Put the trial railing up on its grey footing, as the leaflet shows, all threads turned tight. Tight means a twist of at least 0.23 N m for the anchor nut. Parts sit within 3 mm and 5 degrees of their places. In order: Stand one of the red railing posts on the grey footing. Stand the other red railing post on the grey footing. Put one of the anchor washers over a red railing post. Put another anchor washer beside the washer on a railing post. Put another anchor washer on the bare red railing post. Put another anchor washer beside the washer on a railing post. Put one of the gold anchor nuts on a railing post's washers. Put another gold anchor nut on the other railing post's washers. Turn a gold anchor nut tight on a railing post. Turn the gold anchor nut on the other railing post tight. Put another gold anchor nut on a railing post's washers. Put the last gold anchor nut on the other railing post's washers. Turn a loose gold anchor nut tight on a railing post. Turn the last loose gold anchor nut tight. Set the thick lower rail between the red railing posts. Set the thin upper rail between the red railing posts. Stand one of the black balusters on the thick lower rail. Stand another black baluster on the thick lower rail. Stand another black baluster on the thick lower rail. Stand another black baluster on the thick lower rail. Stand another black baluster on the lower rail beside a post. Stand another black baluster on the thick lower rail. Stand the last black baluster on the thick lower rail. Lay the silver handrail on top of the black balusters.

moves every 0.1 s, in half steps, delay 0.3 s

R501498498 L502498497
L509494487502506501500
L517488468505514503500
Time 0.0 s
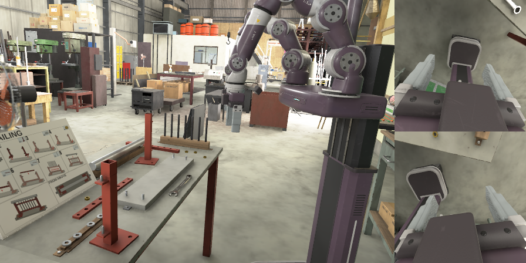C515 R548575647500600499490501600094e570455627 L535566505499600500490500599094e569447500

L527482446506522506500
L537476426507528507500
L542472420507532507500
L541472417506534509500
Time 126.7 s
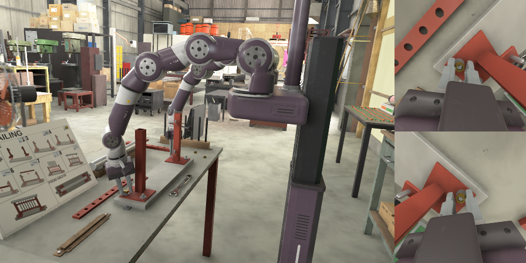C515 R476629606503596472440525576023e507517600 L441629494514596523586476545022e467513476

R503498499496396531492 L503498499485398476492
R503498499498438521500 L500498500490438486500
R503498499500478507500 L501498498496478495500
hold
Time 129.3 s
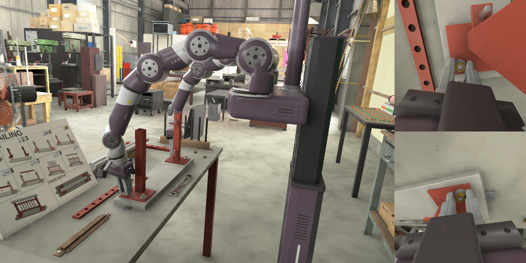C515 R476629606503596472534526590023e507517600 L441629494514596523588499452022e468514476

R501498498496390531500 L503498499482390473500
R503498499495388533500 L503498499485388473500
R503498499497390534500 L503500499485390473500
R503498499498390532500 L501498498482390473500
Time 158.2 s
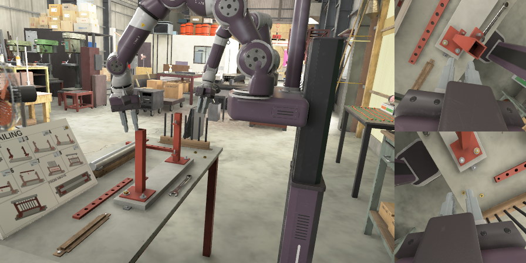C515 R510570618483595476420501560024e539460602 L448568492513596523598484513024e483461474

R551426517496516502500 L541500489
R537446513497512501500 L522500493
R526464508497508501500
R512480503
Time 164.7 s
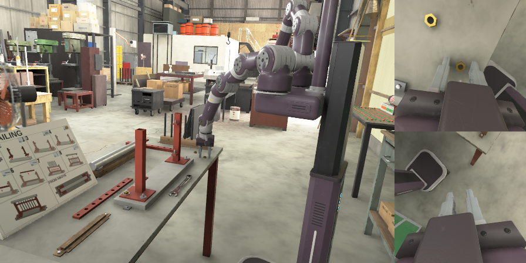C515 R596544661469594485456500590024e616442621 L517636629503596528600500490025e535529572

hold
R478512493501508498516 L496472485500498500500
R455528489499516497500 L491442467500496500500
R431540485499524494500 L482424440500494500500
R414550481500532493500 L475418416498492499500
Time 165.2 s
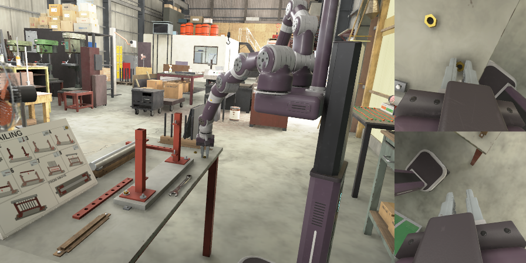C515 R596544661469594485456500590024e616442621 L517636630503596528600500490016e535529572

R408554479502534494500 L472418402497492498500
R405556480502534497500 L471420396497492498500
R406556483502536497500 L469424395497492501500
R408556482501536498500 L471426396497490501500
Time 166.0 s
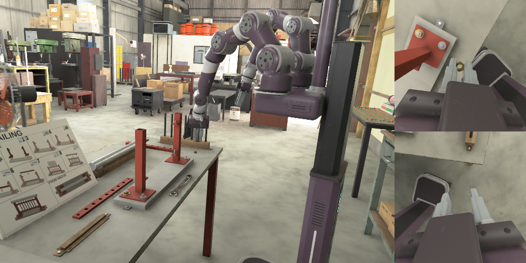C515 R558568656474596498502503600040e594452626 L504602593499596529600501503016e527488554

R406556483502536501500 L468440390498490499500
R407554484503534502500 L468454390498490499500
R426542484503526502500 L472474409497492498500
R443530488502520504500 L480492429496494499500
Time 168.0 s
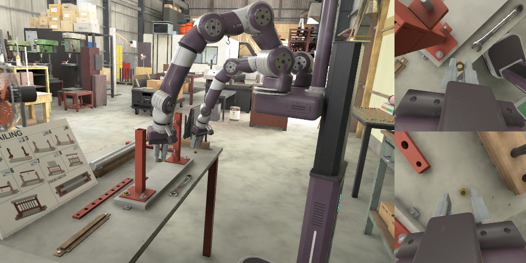C515 R503628646480596518566500575040e546513620 L469599494492596527594498535016e510482489

L475560498
L488538499
L497516501
hold
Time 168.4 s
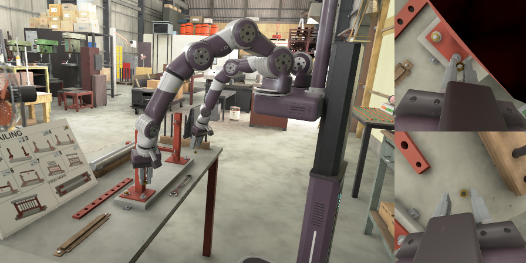C515 R503628646479596518566500575040e547514620 L458618489491596527593498536016e502503485

hold
hold
hold
R504498501
R506498502 L503496502
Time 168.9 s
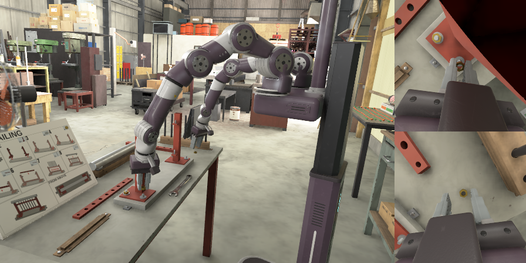C515 R503628646479596518566500575040e547514620 L457621489490596526593500537016e501509485

hold
hold
R503502499
R505514503
R507528504500502500500
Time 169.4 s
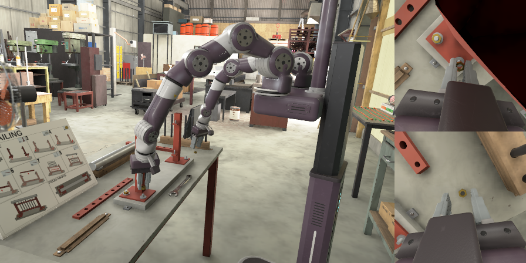C515 R503628647479596518566500575040e547514620 L457621489490596526593500537016e501509485

R507530504 L502498501
R506524502
R503514499
R502508501
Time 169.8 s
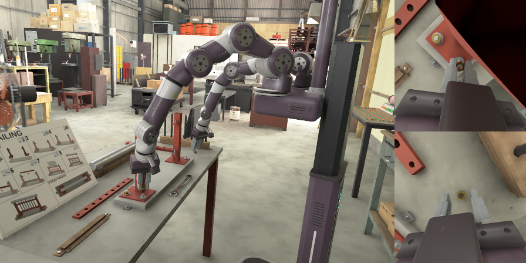C515 R504633647480596518566500575040e547517621 L457621489490596526593500537016e501509485

R503504499
hold
hold
R503496499500500500460
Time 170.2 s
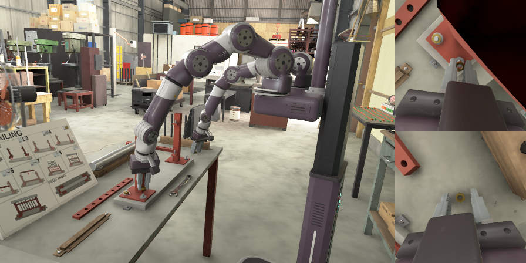C515 R504636647480596518566500575040e548522620 L457621489490596526593500537016e501509485

hold
hold
hold
hold
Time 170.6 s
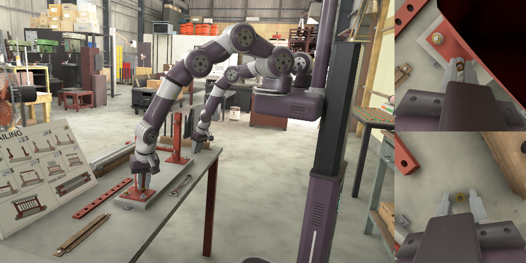C515 R504636647480596518566500575019e548522620 L457621489490596526593500537016e501509485

hold
R499480487500490500500
R494460472499476497500
R493456450499458494500
R489460430497442493500
R485466422497436493500
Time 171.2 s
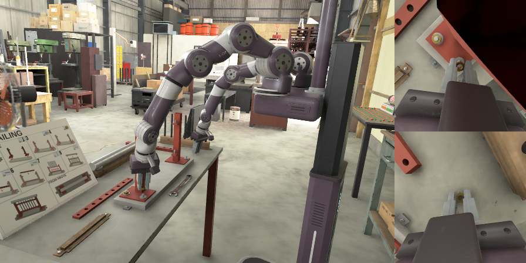C515 R503635646479596518564500577016e548520620 L457621489490596526593500537016e501509485

R482470418496434495500
R482474418497432498500
R482476418496432499500
R483478421496434502500
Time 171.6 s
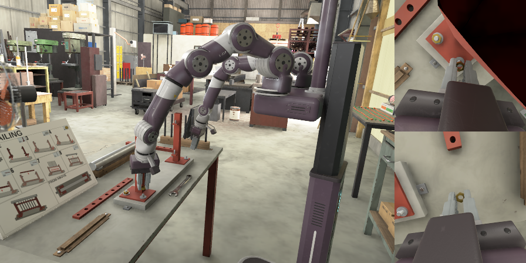C515 R500626632478597508529498596016e544509615 L457621489490596526593500537016e501509485

R483480424497436505500
R485486432497444505500
R489492445497454505500
R495502461497468505500
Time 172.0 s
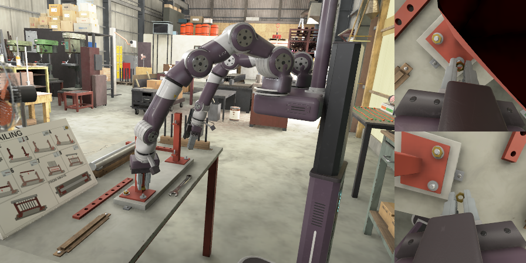C515 R496621615478597495479500598016e542505608 L457621489490596526593500537016e501509485

R497508476498480503500
R499504490499490502500
R502500497
hold
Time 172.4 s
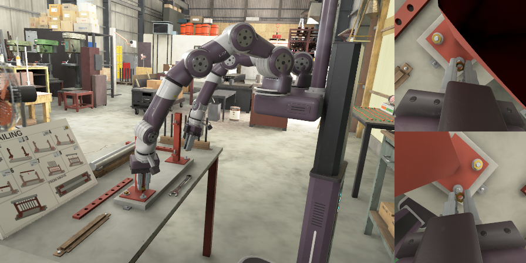C515 R493619603478596486448500585016e541505603 L457621489490596526593500537016e501509485

hold
hold
L503502499
L503506499
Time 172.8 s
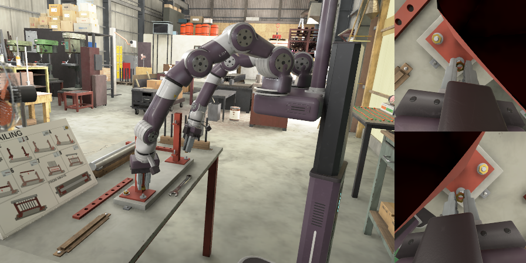C515 R492620601478596484443500582016e541506602 L457621489490596526593500537016e501509485

L503508499
L503508499500502500500
L504508501
L504506501
L503508499
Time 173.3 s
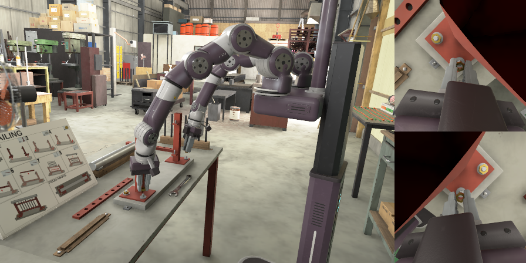C515 R492620601478596484443500582016e541506602 L457623489490596526593500537016e501511485

L503508499
L502508501
L502508501
L502508501
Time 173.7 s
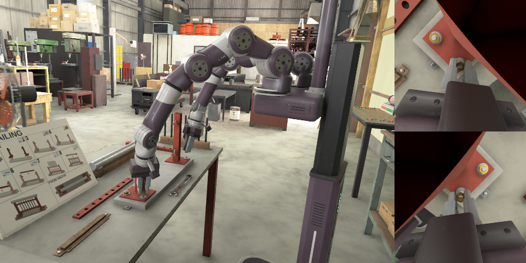C515 R492620601478596484443500582016e541506602 L457625489491596526593499536016e501513485

L503504499
L503498499
hold
hold
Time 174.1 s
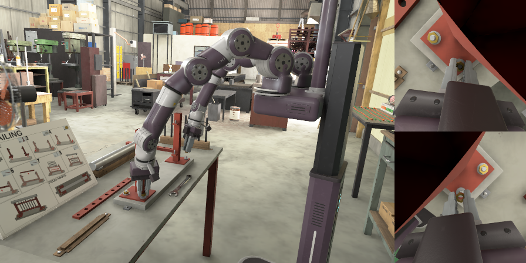C515 R492620601478596484443500582016e541506602 L457627489491596526593499536016e501515485

hold
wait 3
R503502499
R503506499
R503508499
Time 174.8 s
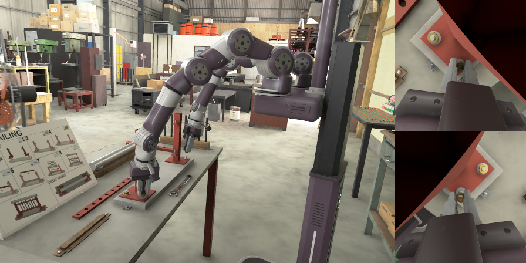C515 R492620601478596484443500582016e541506602 L457627489491596526593499536016e501515485

R502508501
R504508501
R504506501
R503506499499500502500
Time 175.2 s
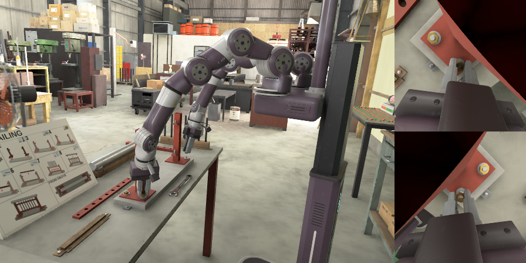C515 R492622601478596484443500582016e541508602 L457627489491596527593499536016e501515485

R503508499
R503508502
R504508501
R503508499
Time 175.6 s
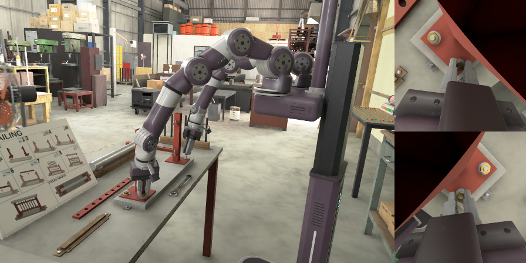C515 R492624601478596484443500582016e541510602 L457627489491596527593499536016e501515485

R503506499
R503506499
R504506501
R503498499
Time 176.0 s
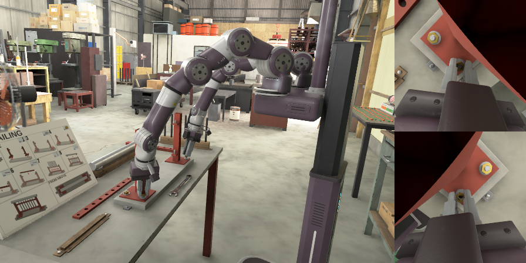C515 R492626601477596484443501582016e541512602 L457627489491596527593499536016e501515485

hold
hold
hold
hold
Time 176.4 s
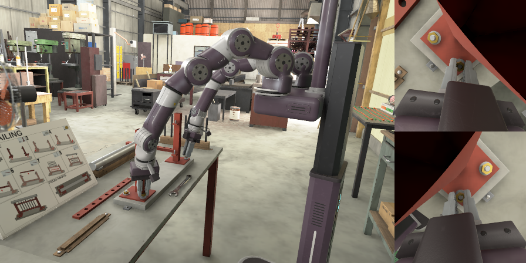C515 R492627601477596484443500582016e541513602 L457627489490596527593499536016e501515485

hold
R503502499490540493500 L503502499499500502500
R503506499481580485500 L503506499
R503506499478592483500 L504506498499498502500
R503506499475596483500
R504506498475596483500
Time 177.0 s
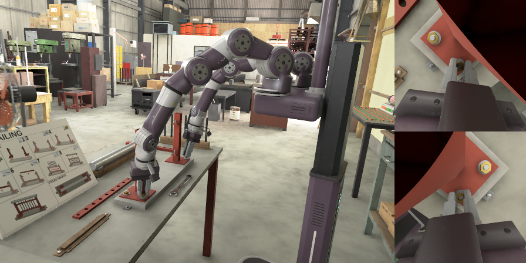C515 R492627601477596484454504589016e541513602 L457627489490596526593500536016e501515485

R504506498477588484510 L503506499498500499510
R504504498485556490506 L503506499498500499506
hold
hold
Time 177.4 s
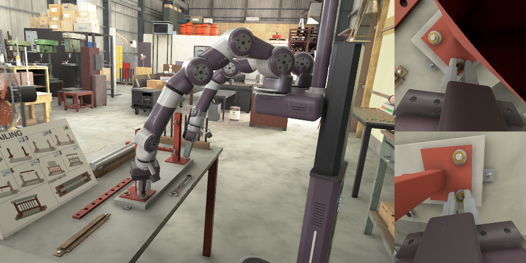C515 R492627601478596484524521595017e541514602 L457628489489596527593501537016e501516485

R503498502499500502500 L504496501498494499500
L504496501503454488500
R504498501 L502496501510414478500
L502498501511398473500
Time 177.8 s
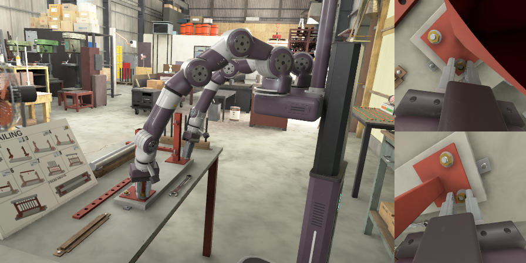C515 R492628601478596484548525584023e541514602 L457629489490596526593500537022e501516485

L503498499512394472500
L503498499512392472500
L503498499512394472500
L503496502512394472500
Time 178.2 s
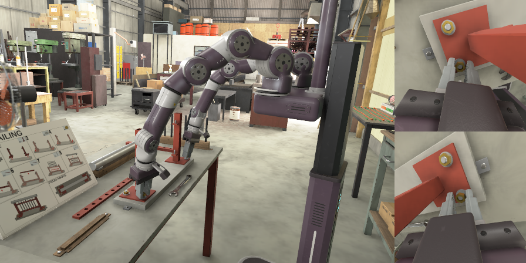C515 R492628601478596484548525584023e541514603 L457629489489596526568488573022e500515484

L503496502512394472500
L503498502512394472500
L503498499511404473492
L503498499506440484500
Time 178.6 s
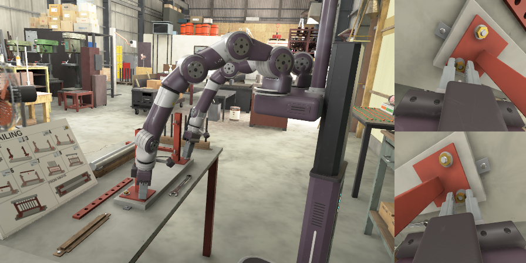C515 R492628601478596484548525584023e541514603 L457629489489596526479473594022e498513484

L502498501
hold
L502498501501508503500
L502498501497548512500
